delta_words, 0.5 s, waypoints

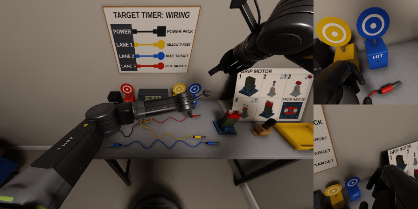R 209 171 371, -39 83 39, 71 0 70, 15, tips 17 26 106, 17 68 107, 6 44 74, -10 40 66, -21 39 59. L 187 451 424, 42 91 2, 19 -6 -98, 15, tips 17 -26 106, 17 -68 108, 6 -44 74, -10 -40 65, -21 -39 59. Base. Head 0 38. Camera 503, 0 67 74, 100 0 0

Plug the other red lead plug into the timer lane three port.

R right 0 close 1t500500500i500500500m500500500r500500499l500500500 L right 20 down 9 near 1 tipaway 1 cw 5 open 1t500500500i500500500m500500500r500500500l500500500 B500500500 E500500
